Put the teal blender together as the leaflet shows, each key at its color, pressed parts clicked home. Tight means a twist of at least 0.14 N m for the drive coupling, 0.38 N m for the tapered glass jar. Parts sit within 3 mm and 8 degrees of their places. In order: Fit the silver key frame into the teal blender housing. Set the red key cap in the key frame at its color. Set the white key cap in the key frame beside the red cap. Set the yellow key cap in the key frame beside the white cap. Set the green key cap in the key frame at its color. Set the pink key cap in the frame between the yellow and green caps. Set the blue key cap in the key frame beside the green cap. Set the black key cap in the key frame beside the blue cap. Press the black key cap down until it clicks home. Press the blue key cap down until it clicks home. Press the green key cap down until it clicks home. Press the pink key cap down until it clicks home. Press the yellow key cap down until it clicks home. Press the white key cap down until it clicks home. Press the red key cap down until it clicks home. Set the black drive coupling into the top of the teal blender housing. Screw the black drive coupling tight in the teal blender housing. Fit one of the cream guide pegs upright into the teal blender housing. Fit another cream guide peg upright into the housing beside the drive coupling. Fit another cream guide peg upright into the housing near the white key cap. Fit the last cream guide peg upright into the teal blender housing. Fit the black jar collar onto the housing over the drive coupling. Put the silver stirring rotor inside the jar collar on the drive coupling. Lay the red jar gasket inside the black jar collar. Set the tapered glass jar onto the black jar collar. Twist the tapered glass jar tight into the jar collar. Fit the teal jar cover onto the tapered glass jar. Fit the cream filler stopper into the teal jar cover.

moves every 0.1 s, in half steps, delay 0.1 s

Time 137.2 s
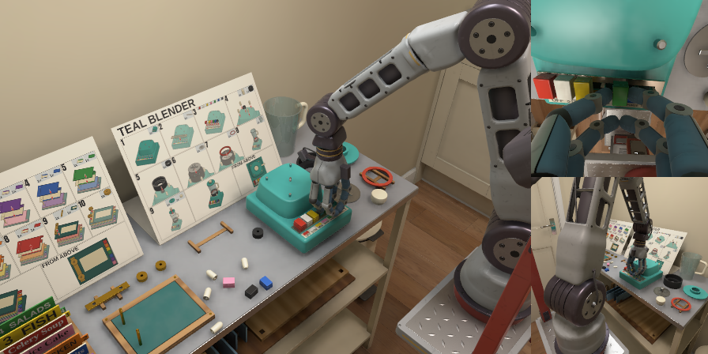C539 R544709480511599490567500575015t518485647i518517647m482507644r482492644e596583451

Rt500494500i500505499m500505500r500495500
Rt500492500i500507499m500510501r500491501
Rt500491500m500511502r500490502
Rt500491501i500505500m500508502
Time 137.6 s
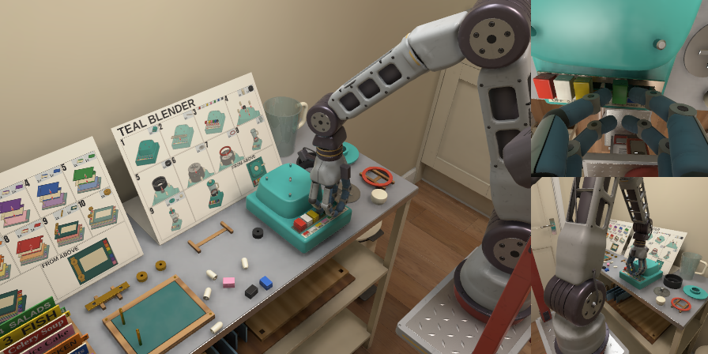C539 R544709480511599490567500575020t518483645i518520646m482512644r482487644e596583451

R499496498t500491502i500505501m500505502r500495502
R500488500t500496502i500503501m500503501
R500482500t500502500i500498500m500498500r500502500
R500482500t500510497i500487496m500488496r500512496
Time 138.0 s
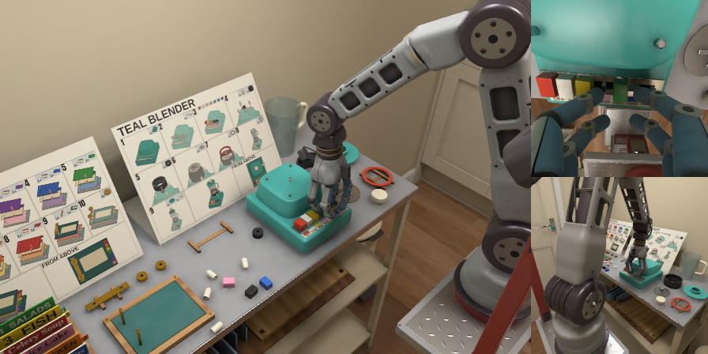C539 R544708480511599490567500575034t518475647i518525646m482520646r482480647e597582450

R500488500t500516494i500477492m500479492r500521491
Rt500500501i500501501m500505501r500495501
Rm500512504r500488504
hold
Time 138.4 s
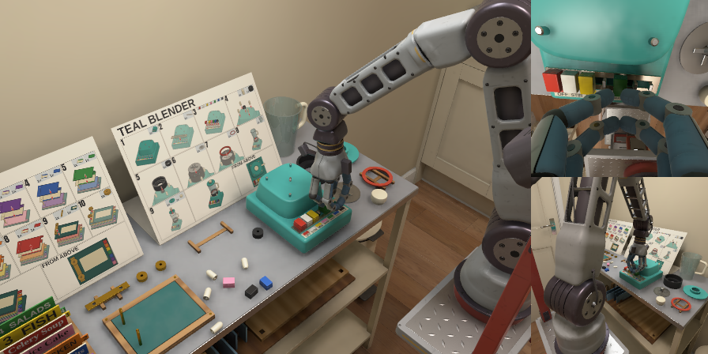C539 R544706480511599490567500575013t518483645i518513644m482512644r482488644e598582450

hold
R499482498t500497500i500504501m500504501r500496501
R492466496503494501500t500496500i500504500m500505500r500496500
R468464478504474502500m500504500
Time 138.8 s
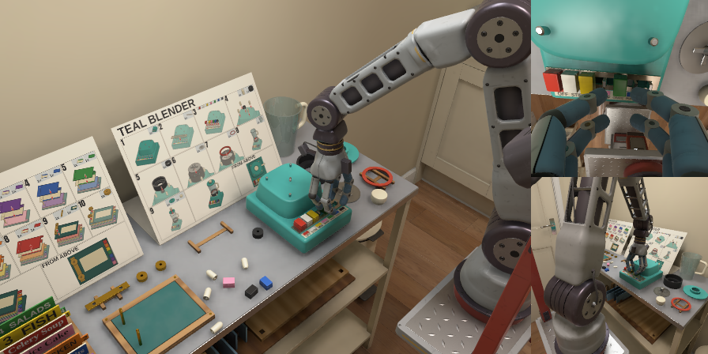C539 R543703480511599490566500575028t518477647i518522647m482522647r482478647e600581448

R443472459506450505500i500502500r500498500
R427486448509432506500
R422498444511420505500
R422506447511414502500
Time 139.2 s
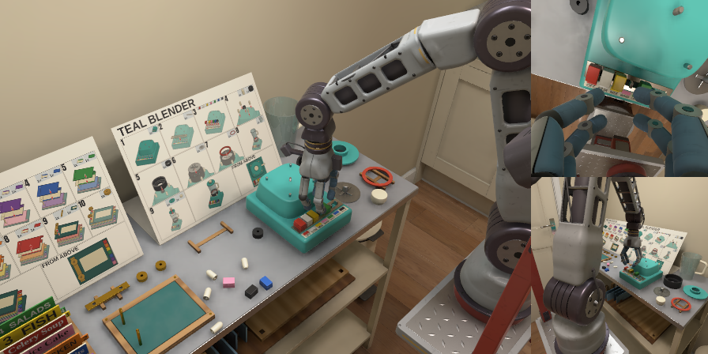C539 R533698473510600499539497592033t518475647i518524646m482525647r482476647e598581444

R425508448513410501500
R429512450513408498500
R431514450515408494500
R433516452518410490500
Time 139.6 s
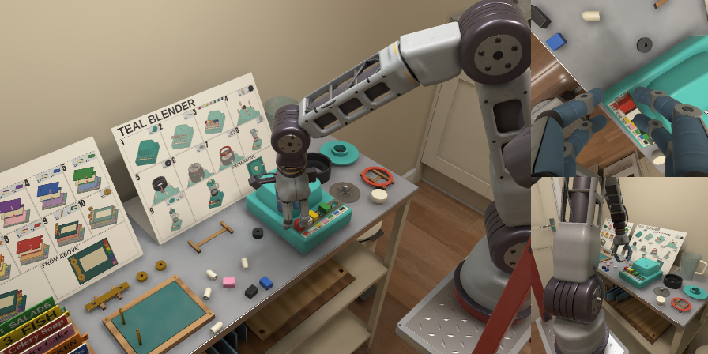C539 R515700461505599516466487593033t518475647i518524647m482525647r482476647e586585437

R431518450517410486500
R429522450517412483500
R429524450518414480500
R429528450518420477500
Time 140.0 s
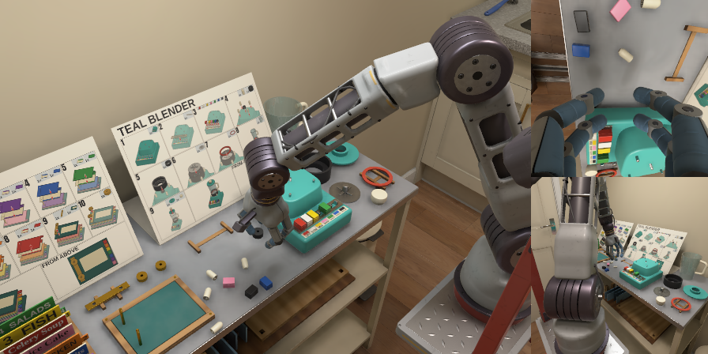C539 R502704452502596529419484556033t518475647i518524647m482525647r482476647e577589431

R430532451518428477500
R442534458515444483500
R456532468511460488500
R473528482506474491500
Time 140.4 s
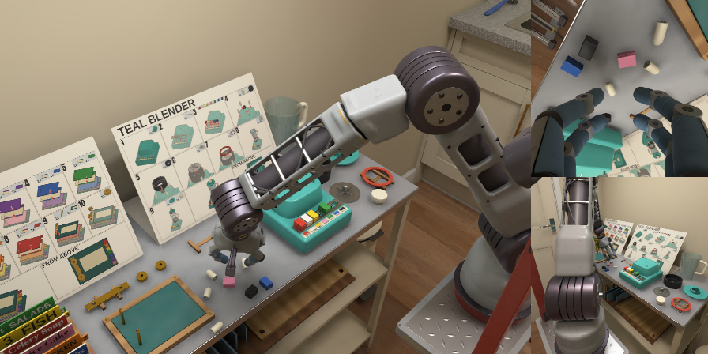C539 R486711441498591542400496502033t518475647i518524647m482525647r482476647e563600422

R487522492504486495500
R496510498
hold
R500500500500500500500
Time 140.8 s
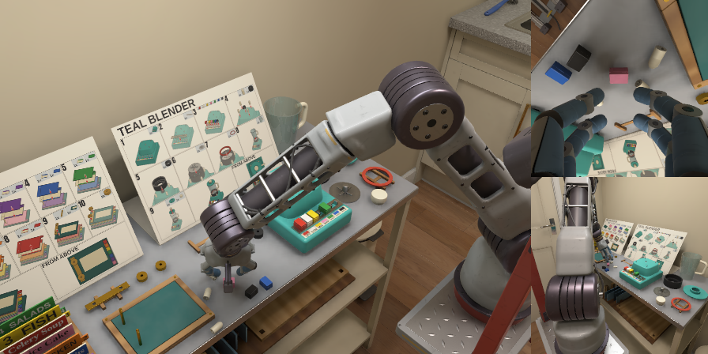C539 R483714439497590544400500493033t518475647i518524647m482525647r482476647e560602421

hold
hold
R501506502
R499514503500502500500
R499524503500504500500
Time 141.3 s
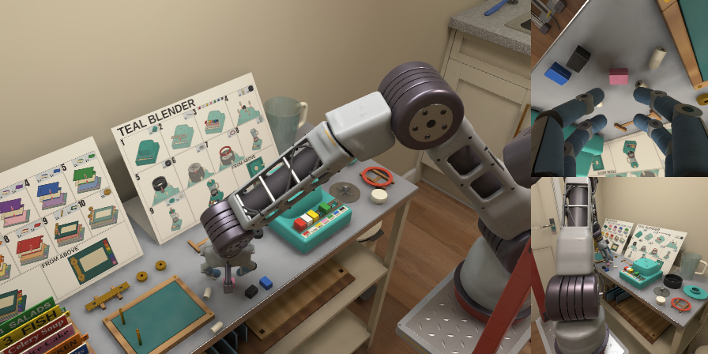C539 R483715439497590544400500493033t518475647i518524647m482525647r482476647e560602421

R501530502500504500500
R501528502
R500524500
R500518500
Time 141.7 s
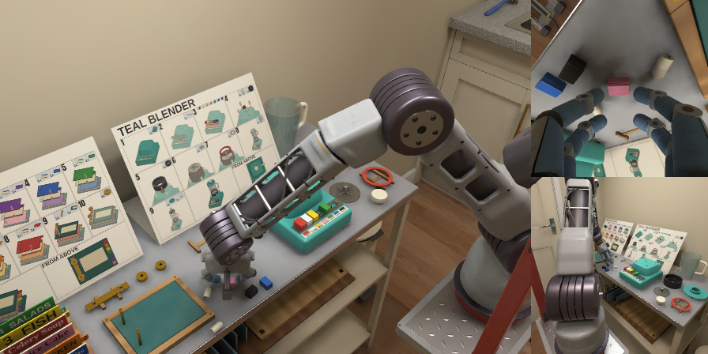C539 R483721440498590544400500495033t518475647i518524647m482525647r482476647e557605421

R500510500
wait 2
R500500500
hold
Rt500502500i500498500m500498500r500502500
Rt500506500i500495500m500495500r500505500
Rm500495500r500505500
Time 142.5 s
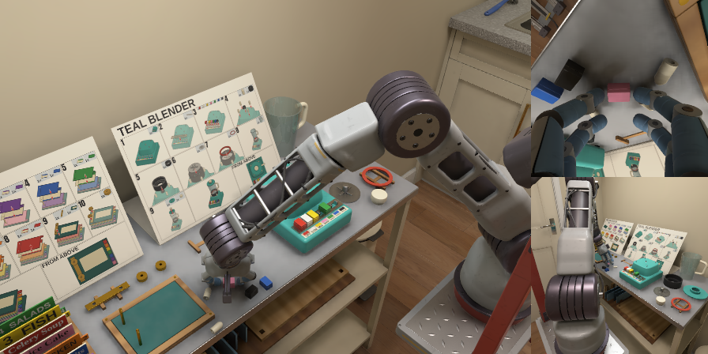C539 R483723440498590544400500495029t518478647i518523647m482523647r482478647e556606421

Rt500506500i500495500m500495500r500505500
Rt500502500i500499500m500498500r500502500
Rt500508497i500489496m500490496r500510496
Rt500514494i500479492m500481492r500519492
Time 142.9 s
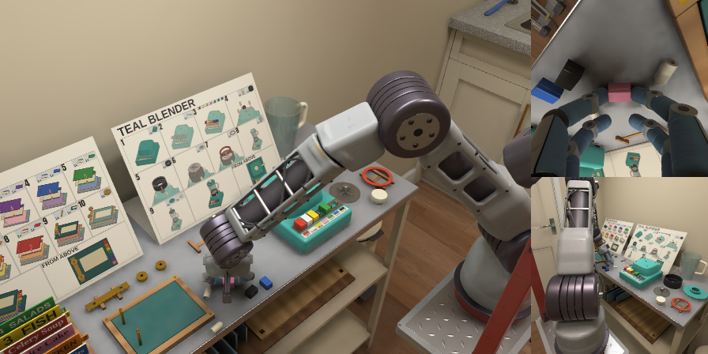C539 R483723440498590544400500495023t518481647i518521647m482519647r482482647e556606421

Rt500516492i500475489m500479490r500521490
Rt500515493i500477490m500487494r500513494
Rt500516494i500477491m500491497
Ri500476491
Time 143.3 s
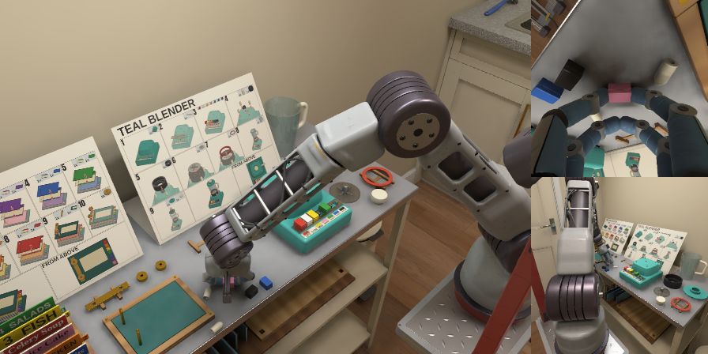C539 R483723440498590544400500495020t518483646i518519646m482506641r482495641e556606421

Ri500476490r500509496
Rt500515494i500477491m500492497r500509497
R500498500t500513495i500481493m500496498r500505498
R501484502499502503500t500511496i500484494m500498499r500503499
R506468505497510507500t500510497i500486495m500499500r500501500
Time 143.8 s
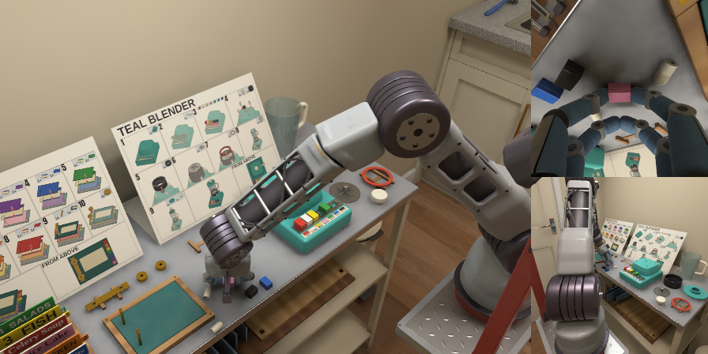C539 R483723440498590544400500495020t518482646i518519646m482506642r482494642e556606421

R524458517492534520500t500509497i500487496m500501500r500500501
R542456529488558535500t500508497i500488496r500499500
R549458532484574543500i500490497m500502501r500498501
R546466531481580543500t500507498i500491497m500502501
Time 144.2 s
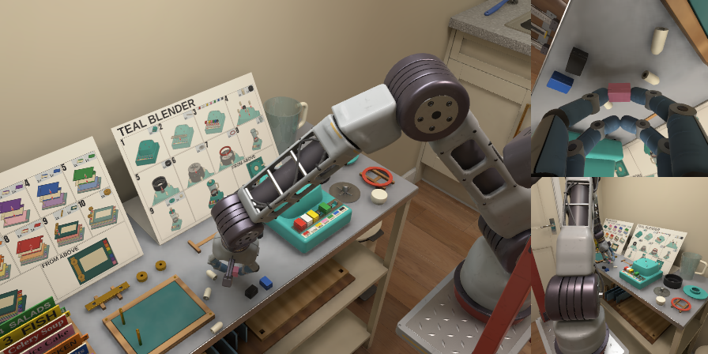C539 R489714444493592540405482526021t518482647i518519646m482508643r482493643e568595426

R543472531478582542500m500502501r500498501
R542474529477582540500
R539476529474582540500t500506498m500502501
R538478527473582538500i500492498r500498501
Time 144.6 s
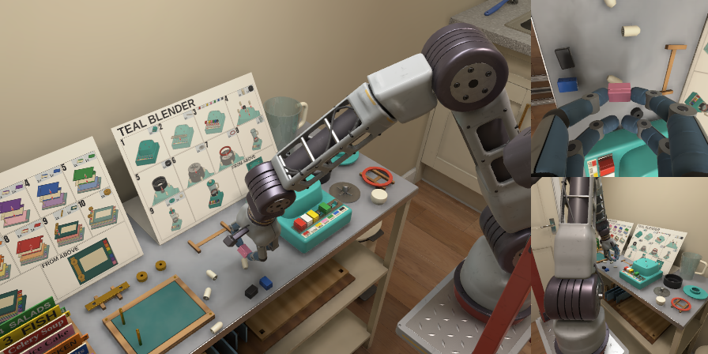C539 R497709449486594532440467573021t518482647i518519647m482510644r482491644e578589430

R538480527471582535500m500502501
R537482525468582532500
R537482525467584530500t500505498i500493498r500499500
R537482525466584528500m500501500r500498500
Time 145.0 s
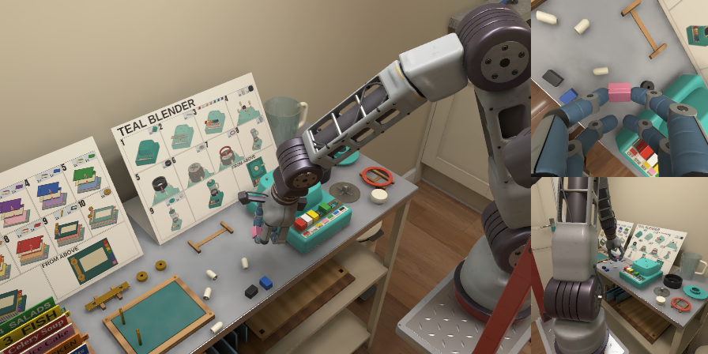C539 R505704455477595522502478598022t518482647i518520647m482511645r482490645e590583434

R535482527462582526500
R535484527461582525500t500506498i500491497m500499499r500501499
R538486527460582520500t500508497i500488496m500496498r500504498
R538486527458582520500t500509497i500486495m500495498r500506498
